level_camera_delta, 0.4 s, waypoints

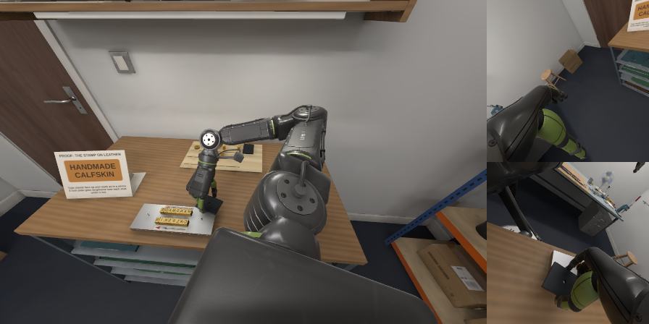R -121 489 323, 3 100 -1, -40 0 -92, 37, tips 15 10 125, 15 78 125, 7 45 64, -11 43 56, -22 42 51. L -429 211 -301, 0 100 0, 94 0 -34, 96, tips 15 12 123, 21 -106 124, 4 -106 125, -13 -107 122, -28 -104 102. Base. Head -70 42. Camera 555, 0 67 74, 100 0 0

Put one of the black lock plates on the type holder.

R475508459499464500485t500509499i501492499m500500500r500500500l500500500 L499501500 B500500500
